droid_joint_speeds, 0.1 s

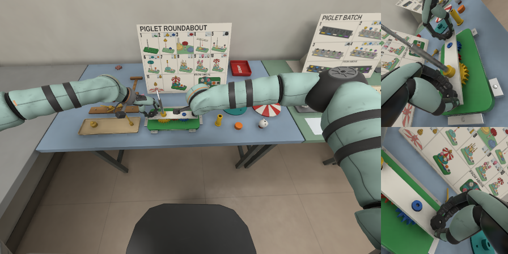R joints 95 35 -91 98 71 -84 120, 549 -9 53, 0 0 -100, 100 1 0, 17, tips 6 25 104, 21 55 105, 5 55 106. L joints 74 68 -74 100 105 -45 -4, 539 181 53, 1 0 -100, -52 86 0, 18, tips 17 -24 104, 21 -54 105, 5 -56 106. Torso joints 193. Base. Head 1 46. Camera 170 2 519, 54 1 -84, 2 -100 0

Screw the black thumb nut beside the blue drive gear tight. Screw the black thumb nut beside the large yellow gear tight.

[-0.18, 0.41, 0.12, 0.04, -0.29, 1.51, -2.43, 0.77, 0.000, 0.000, 0.000, 0.000, 0.000, 0.000, 0.000, 0.000, 0.000, 0.06, 0.06, -0.17, 0.63, -2.28, -0.30, 3.67, 0.77, 0.000, 0.000, 0.000, 0.000, 0.000, 0.000, 0.000, 0.000, 0.000, 0.000, 0.000, 0.000, 0.00, 0.00, 0.00]
